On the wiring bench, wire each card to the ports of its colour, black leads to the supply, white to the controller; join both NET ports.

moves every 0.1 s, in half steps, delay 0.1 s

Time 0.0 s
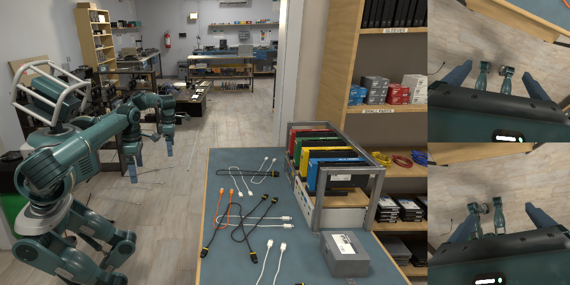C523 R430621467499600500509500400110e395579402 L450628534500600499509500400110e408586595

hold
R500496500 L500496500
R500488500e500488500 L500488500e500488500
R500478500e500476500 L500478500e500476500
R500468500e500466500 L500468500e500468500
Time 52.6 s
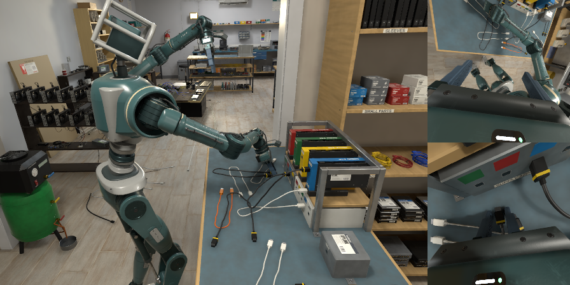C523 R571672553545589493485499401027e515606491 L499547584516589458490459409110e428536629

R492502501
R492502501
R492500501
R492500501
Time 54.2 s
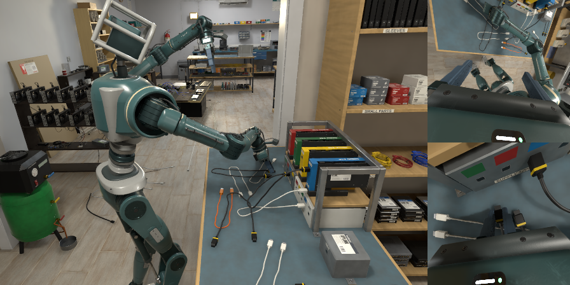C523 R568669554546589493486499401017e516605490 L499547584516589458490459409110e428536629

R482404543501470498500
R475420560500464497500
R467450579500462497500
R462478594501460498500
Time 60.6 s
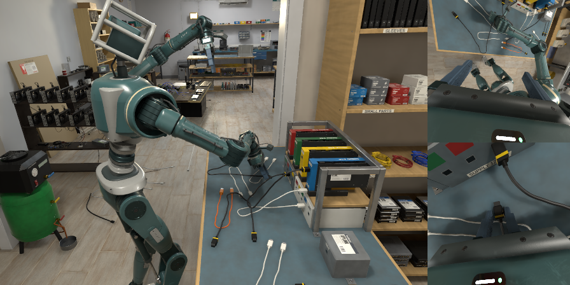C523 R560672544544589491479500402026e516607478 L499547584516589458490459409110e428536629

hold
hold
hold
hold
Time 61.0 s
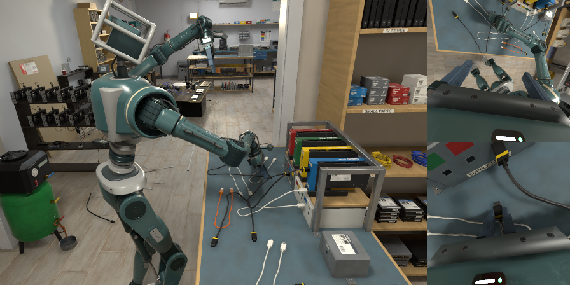C523 R560672544544589491479500402017e516607478 L499547584516589458490459409110e428536629

hold
R500488500
R500470500500498500500
R506432502498492499500e516468485
R515406504498484496500e521456481
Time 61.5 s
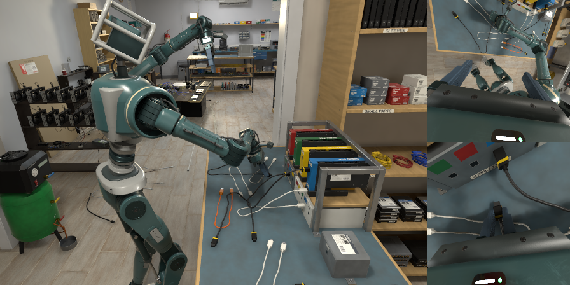C523 R560667544545589491480500402017e516606477 L499547584516589458490459409110e428536629

R542436509500478494500e515466492
R566488514500476494500
R556528511500484494500
R536546504500492497500
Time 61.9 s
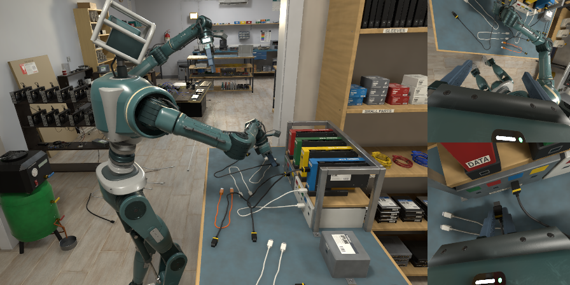C523 R571657546549587498496500400017e519599476 L499547584516590458490460409110e428536629

R517538501501496498500
R506516500
R500506500
hold
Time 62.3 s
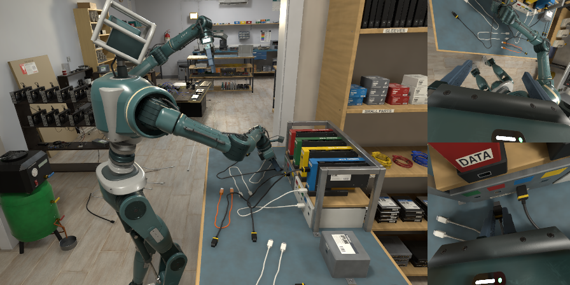C523 R574664546550587500499500400017e518602478 L499547584516590458490459409110e428536629

R500500500
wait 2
R501498498
R505498497
R508498496
R508498496
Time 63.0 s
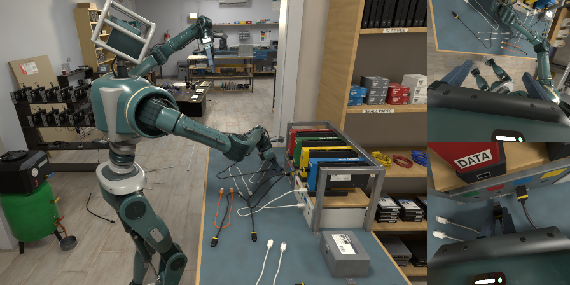C523 R574664546550587500498500400017e518602478 L499547584516589458490459409110e428536629

R507498495
R507498495
R507496495
R508496496
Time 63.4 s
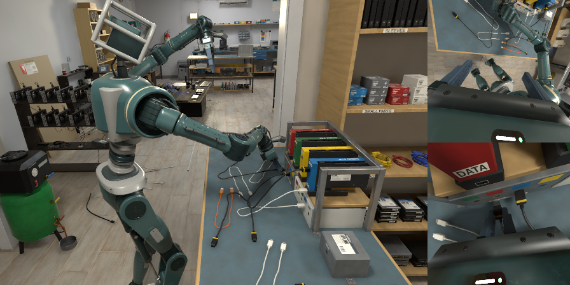C523 R576663545550587500498501400017e518601478 L499547584516589458490459409110e428536629

R508498496
R508500499
R510500501
R510500501
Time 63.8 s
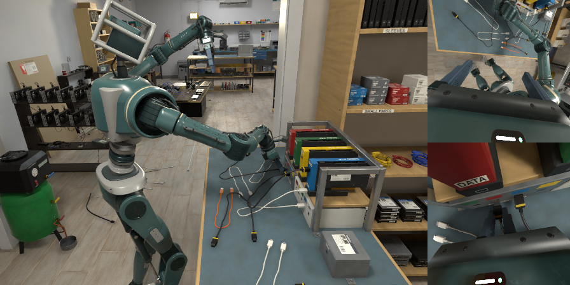C523 R578663544550587500498501400017e519601478 L499547584516589458490459409110e428536629

R511500499
R513500498
R517500499
R520500498
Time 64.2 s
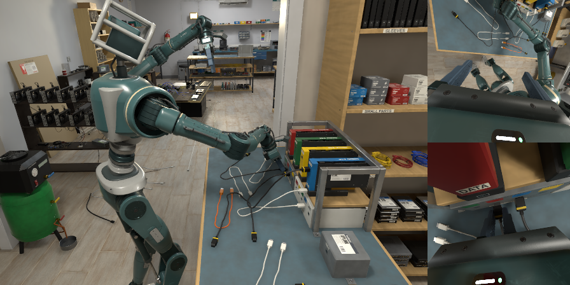C523 R579663544549587500499500400017e519601479 L498547584516589458490459409110e428536629

R524500499
R527500499
R527500499
hold
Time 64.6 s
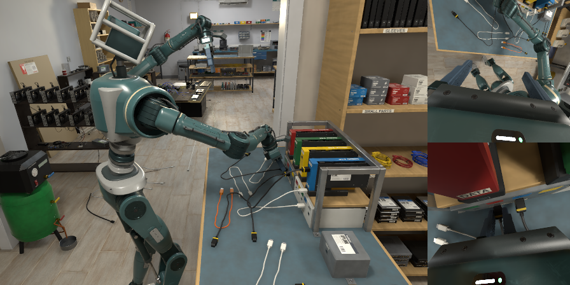C523 R580663544548588499498500400017e519600480 L498547584516589458490460409110e428536629

hold
hold
hold
hold
R508500499
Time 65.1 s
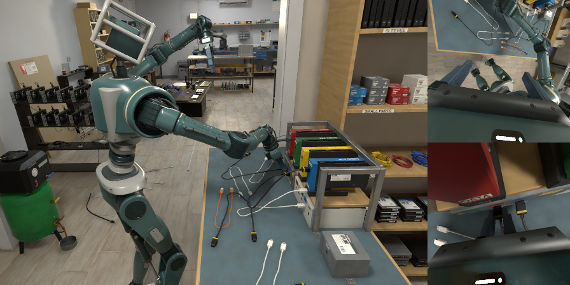C523 R581663544548588499498500400017e519600480 L498547584516589458490460409110e428536629

R500500500
R497500500
R497500500
hold
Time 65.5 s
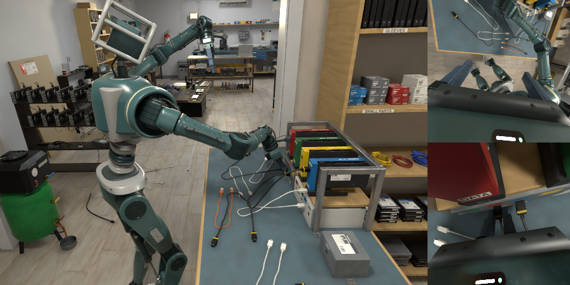C523 R581663544550587500499500400017e519601479 L499547584516589458490459409110e428536629

hold
R497500500500500500510
hold
hold
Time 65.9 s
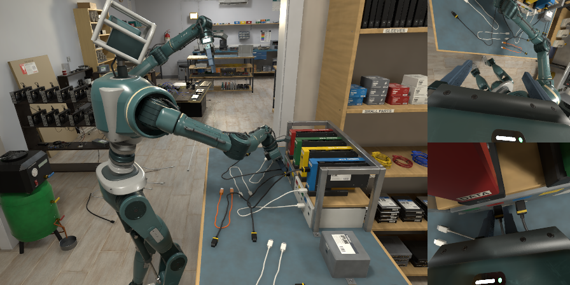C523 R580663544550587500499501400025e519601479 L499547584516589458490459409110e428536629

hold
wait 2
R497486500
R494468500
R484432500501508508500e512468492
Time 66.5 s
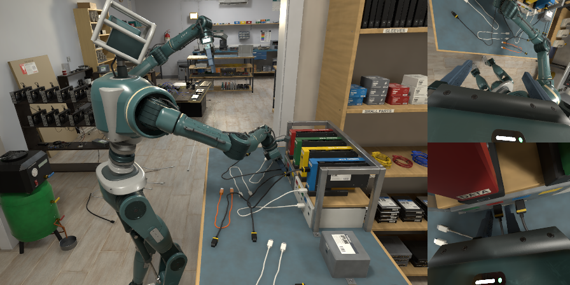C523 R580662544550587500499500400027e519600479 L499547584516589458490459409110e428536629

R471402497501518517511e517456496
R458392488503524524500e515458492
R445402475504530527500e511464483
R435422456506534526500e506474465
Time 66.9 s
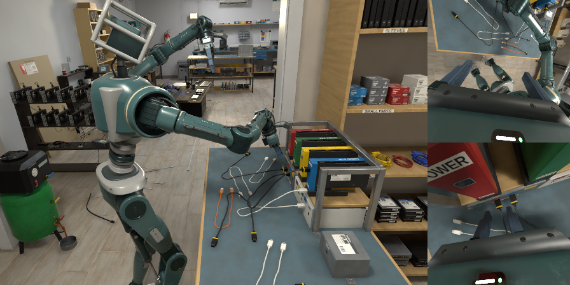C523 R574643543540592496487501401038e522593477 L499547584516589458490459409110e428536629

R423442440507536522500e498486443
R415464427507538516500
R411482422504540511500
R411504422500540503500
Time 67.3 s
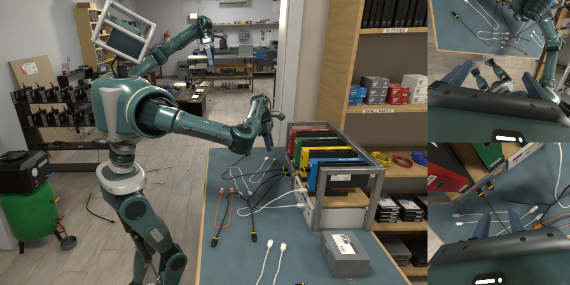C523 R560630533525597493465502406038e521589465 L499547584516589458490459409110e428536629

R417528427495540496500
R434562442491540492500
R453592457488538487500e483528480
R466608472486534486500
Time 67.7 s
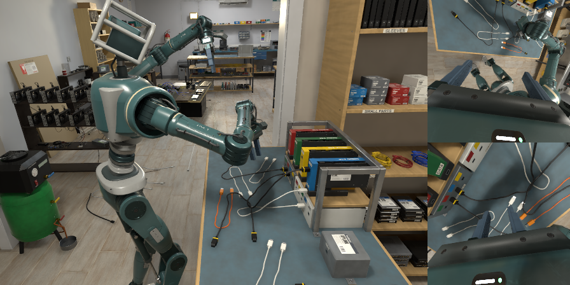C523 R541635515523596484436502424038e516593451 L498547584516589458490459409110e428536629

R477610481485530487500
R482594487488520490500
R487568491494510495500
R492540494497506497500
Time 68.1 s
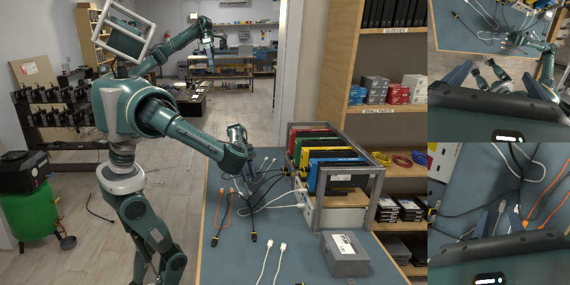C523 R535657511527591468421502439038e513602453 L499547584516589458490459409110e428536629

R500516497
R500504500
hold
hold
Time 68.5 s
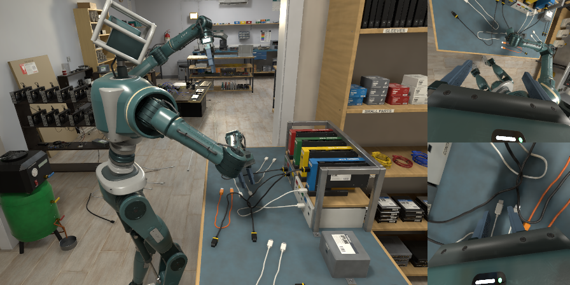C523 R534663510528590466419503441038e512604454 L499547584516589458490459409110e428536629

R500500500
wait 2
R505512497497500503500
R512524492495500503500
R511534493494502500500
R505538497494502500500
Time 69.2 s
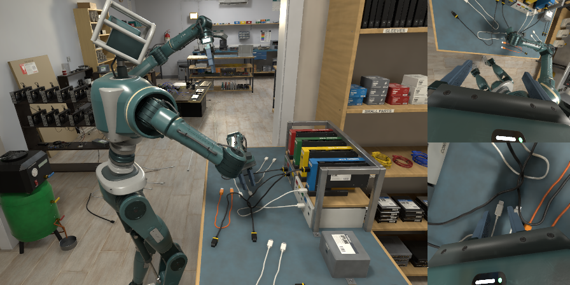C523 R535666509526590464419500441038e512605455 L499547584516589458490459409110e428536629

R501528498
R500514500
R500506500
hold
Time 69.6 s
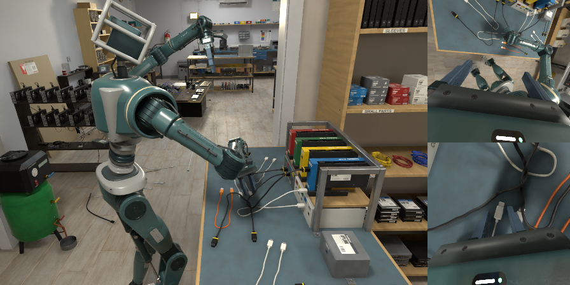C523 R536672508526589462419499442038e511607457 L499547584516589458490459409110e428536629

hold
R500498500500500500462
hold
hold
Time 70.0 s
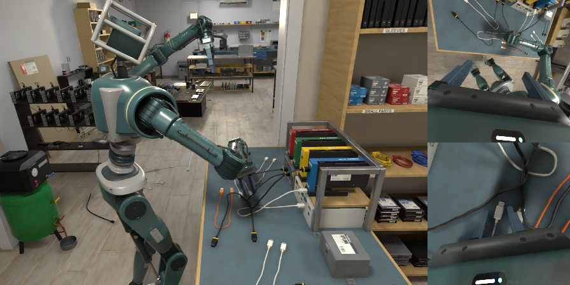C523 R536672508526589462419499442033e511607457 L499547584516589458490459409110e428536629

hold
hold
hold
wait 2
R500488500
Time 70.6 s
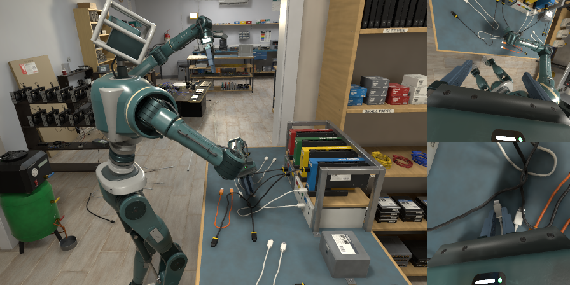C523 R536672508526589462419499442015e511607457 L499547584516589458490459409110e428536629

R500468500502498501500e508480494
R503430500509490505500
R500398500515480510500
R500386500517474514500
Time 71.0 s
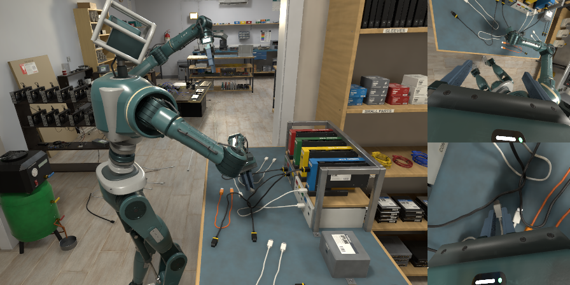C523 R536664508526590465421499439015e513603454 L499547584516589458490459409110e428536629

R503384503515470516500
R511388512513466516500
R521398528511464515500
R540422555508462509500e526474538
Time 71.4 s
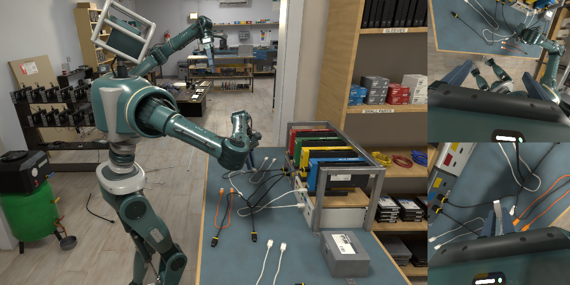C523 R537638510521596482437499422015e514592446 L499547584516589458490459409110e428536629

R559450579502462504500
R567478591498462496500
R569498595498462487500
R572512595496464480500
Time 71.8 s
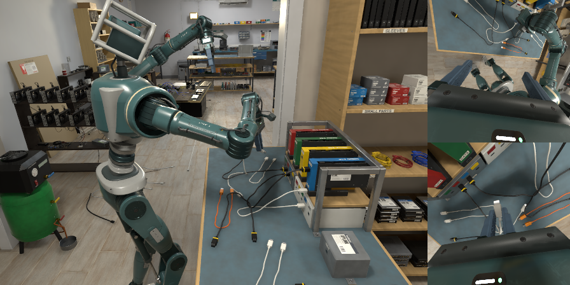C523 R549626525521597491462499407015e520589459 L499547584516590458490459409110e428536629

R574524592495464475500
R574548576496466473500e503508555
R568568555498472475500e497516537
R554570530500482482500
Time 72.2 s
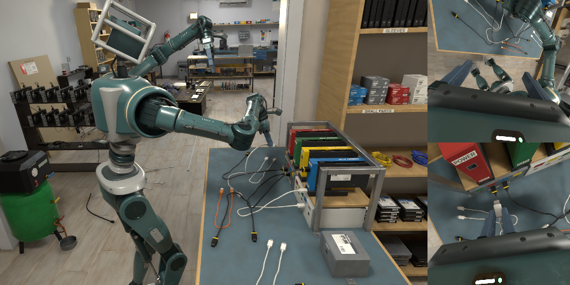C523 R563630543535593495485500401015e523589476 L499547584516590458490460409110e428536629

R532560509501490490500
R516538500
R506518500
hold
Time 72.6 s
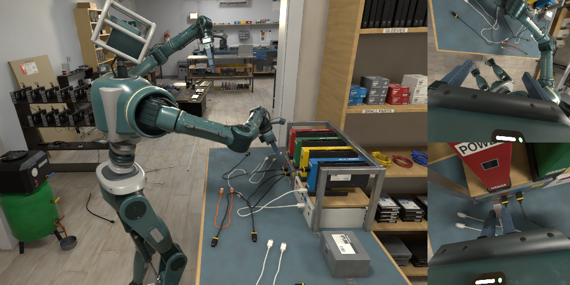C523 R573644549546589499498500400015e521594479 L499547584516590458490460409110e428536629

R500504500
hold
hold
hold
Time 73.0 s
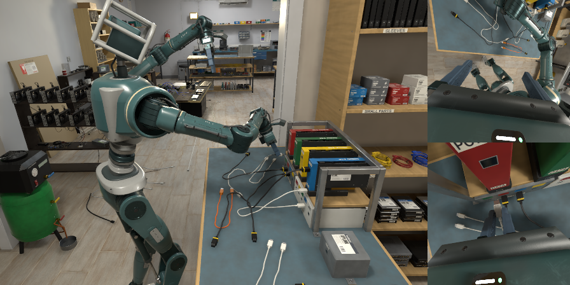C523 R573645549546589499497500400015e521594479 L499547584516589458490459409110e428536629

R501500498
R504500495
R506500492500498500500
R508498494
R508498494
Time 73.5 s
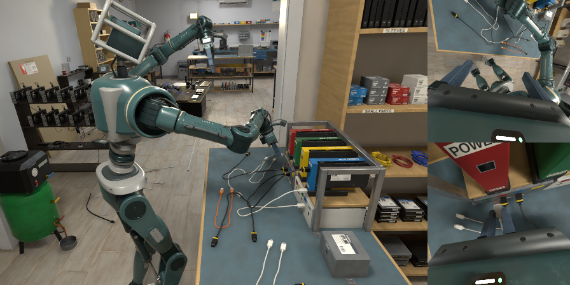C523 R574645548546589500498500400015e521594478 L499547584516589458490459409110e428536629

R508500494
R506500492
R506500492
R507500495
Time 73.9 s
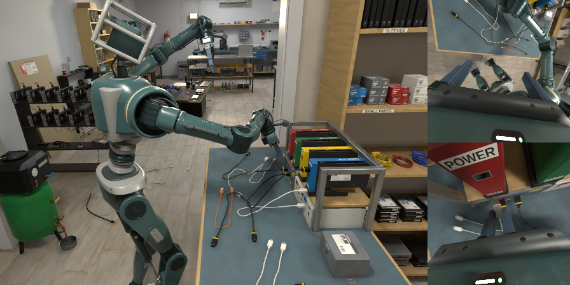C523 R576644546546589500498500400015e521594477 L499547584516589458490459409110e428536629

R510500498
R511498499
R510498501
R510500501
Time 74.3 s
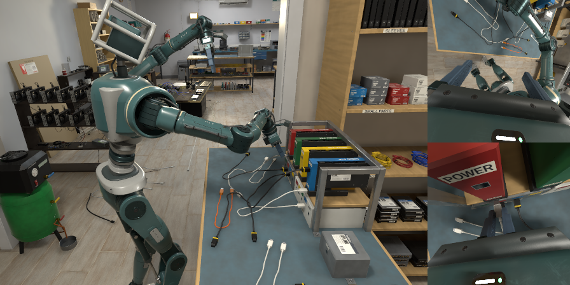C523 R578644546546589500498500400015e521593478 L499547584516589458490459409110e428536629

R511500499
R514500499500500497500
R518500500500500497500
R521500500
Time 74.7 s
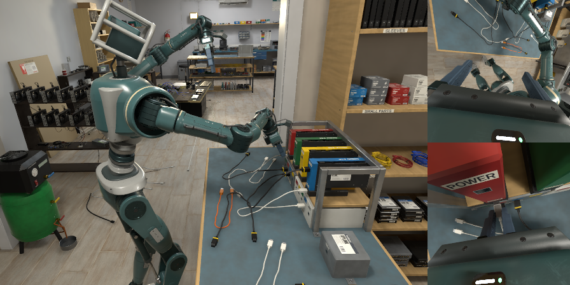C523 R579644546545589499499500400015e522593478 L498547584516589458490460409110e428536629

R524500499
R524500499
hold
hold
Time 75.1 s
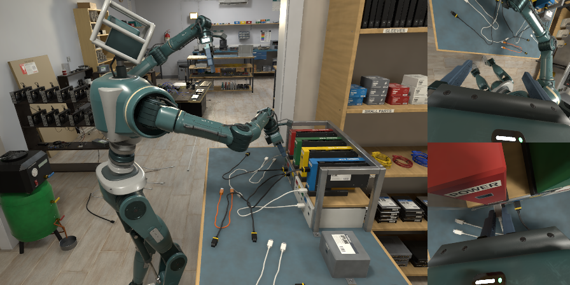C523 R580644546544590499498500400015e522593480 L498547584516589458490460409110e428536629

hold
hold
R507500501
R500500500
R497500500
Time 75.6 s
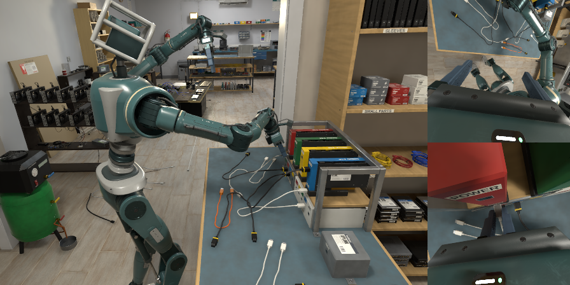C523 R580644546545589499498500400015e522593479 L498547584516589458490459409110e428536629

hold
R497500500
hold
R497500500500500500510
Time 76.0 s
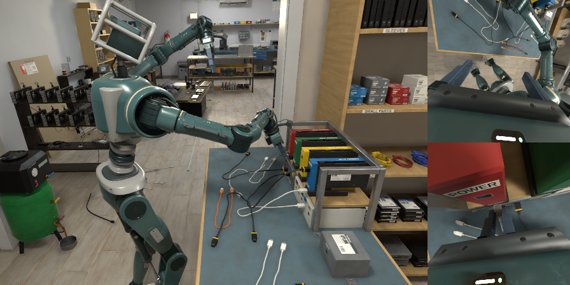C523 R580644546546589500499500400015e522593478 L499547584516589458490459409110e428536629

hold
hold
hold
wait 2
R493486499
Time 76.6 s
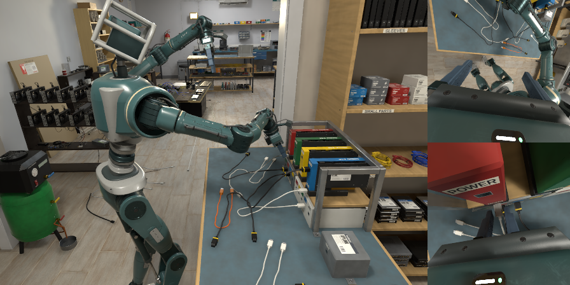C523 R580644546546589500499500400025e522593478 L499547584516589458490459409110e428536629

R483470496499502502500
R462450473500512506500e506476468
R442438445502522510500
R439450417503530515500
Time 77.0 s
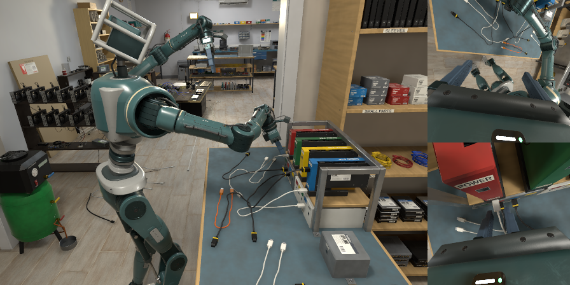C523 R577640545545589498497500400025e522591475 L499547584516589458490459409110e428536629

R446472397503536518500
R452488386504540517500
R454494385504542517500
R455494386505544515500
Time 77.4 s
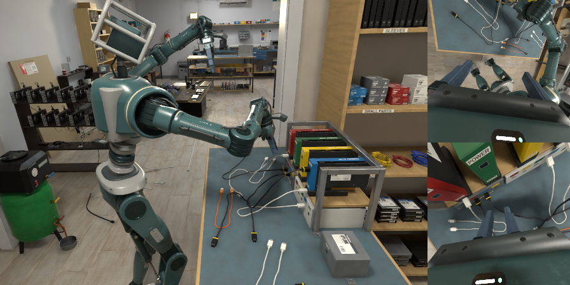C523 R563630522533594490469501405025e520588457 L499547584516589458490459409110e428536629

R457494387505546512500
R455494389504546508500e456464407
R455494389503546505500
R455492389500548503500
